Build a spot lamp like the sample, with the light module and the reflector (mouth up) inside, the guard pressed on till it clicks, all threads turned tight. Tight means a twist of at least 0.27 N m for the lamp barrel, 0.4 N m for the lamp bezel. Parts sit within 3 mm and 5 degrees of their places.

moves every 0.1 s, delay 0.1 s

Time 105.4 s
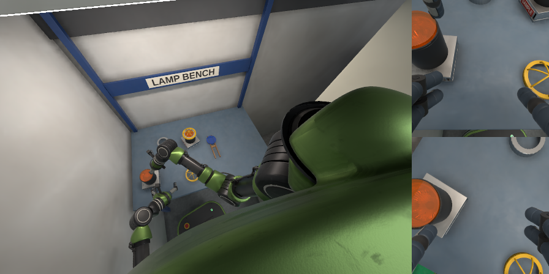C558 R438698329472591532566494575101t500440646i512559647m488559647e536657275 L442705295485574565597500522086t500552646i512449646m488449646e459645174

R572523536517512522500
R557521529515511520500
R542516521513509518500
R524510512509506511500
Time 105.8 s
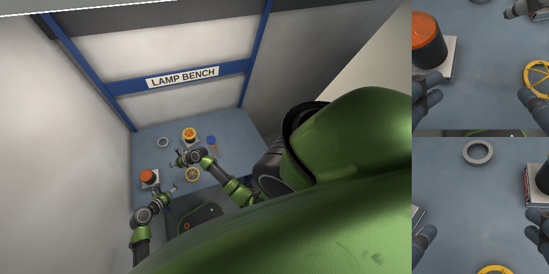C558 R459705340457574551576499565101t500440646i512559647m488559647e553655259 L442705295485574565597500522086t500552646i512449646m488449646e459645175

hold
hold
hold
R500500500500501500500
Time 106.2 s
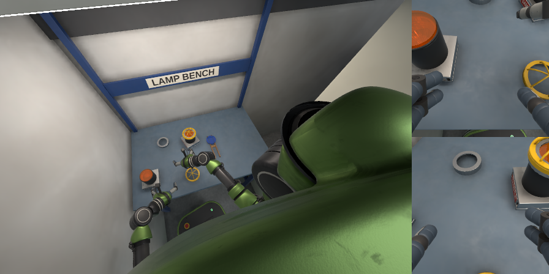C558 R462706342455570556578500563101t500440646i512559647m488559647e555654256 L442705295485574565597500523086t500552646i512449646m488449646e459645175

hold
hold
B500499501
B502495509
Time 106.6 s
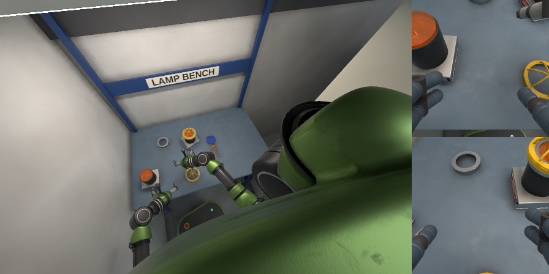C558 R462706342456570556578500562101t500440646i512559647m488559647e555654256 L442705295485574565597500523086t500552646i512449646m488449646e459645175

B505486523
B508476540
B511466554
R504501503 B515460564
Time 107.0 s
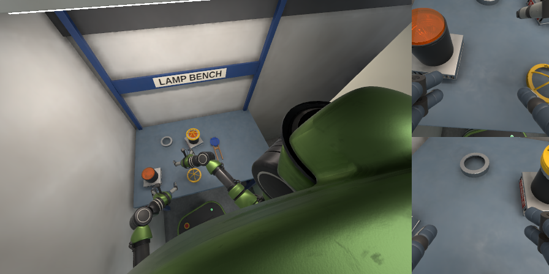C558 R463706343456570556579500562101t500440646i512559647m488559647e556655257 L443705296485574566597500523086t500552646i512449646m488449646e461645176

B517457570
B517456572
B515458569
B514463562
